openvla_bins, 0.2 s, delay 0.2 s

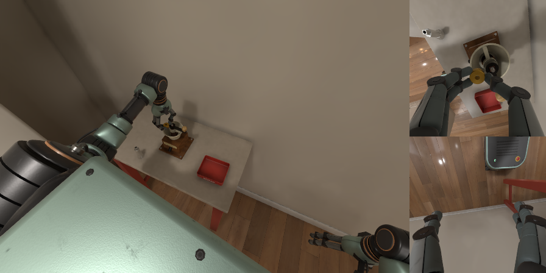R 430 376 566, 0 59 81, -85 -42 31, 126, tips 0 -75 146, 12 74 147, -12 74 147. L -183 -57 826, 0 59 81, 74 -54 39, 19, tips 0 20 145, 12 -17 146, -12 -16 146. Base. Head 32 54. Camera 848, 0 -59 -81

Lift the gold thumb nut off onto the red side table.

128 128 128 128 128 128 255 128 128 128 128 128 128 128 128 128 122 140 130 126 144 150 8 128 129 128 128 127 128 128 128 128 128 128 128 128 128
